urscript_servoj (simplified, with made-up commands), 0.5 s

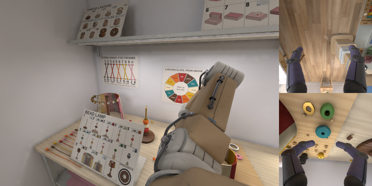R joints 37 128 -101 118 -21 -16 74, 23 -680 55, 3 -37 -93, 100 9 0, 54, tips 0 -36 134, 0 35 135. L joints 139 27 -137 75 -84 45 -148, 435 362 296, 0 0 -100, 0 -100 0, 126, tips 0 75 146, 0 -74 147. Torso joints 481. Base. Head -69 19. Camera 54 -89 593, 34 -88 -33, -93 -36 0
right: servoj([0.6443, 2.2330, -1.7694, 2.0673, -0.3594, -0.2798, 1.2976])
right: rq_move(145)
right: set_thumb([0.000, -0.036, 0.134])
right: set_index([0.000, 0.035, 0.135])
left: servoj([2.4284, 0.4733, -2.3932, 1.3019, -1.4576, 0.7837, -2.5788])
left: rq_move(0)
left: set_thumb([0.000, 0.075, 0.146])
left: set_index([0.000, -0.074, 0.147])
set_torso([0.481])
set_base([0.000, 0.000, 0.0000])
set_head([-1.1995, 0.3302])

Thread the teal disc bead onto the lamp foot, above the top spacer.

right: servoj([0.6702, 2.1843, -1.8592, 2.0366, -0.2973, -0.3095, 1.2790])
right: rq_move(144)
right: set_index([0.000, 0.035, 0.134])
left: servoj([2.4284, 0.4737, -2.3930, 1.3029, -1.4573, 0.7824, -2.5781])
set_base([0.000, 0.000, -0.0001])
set_head([-1.1995, 0.3330])
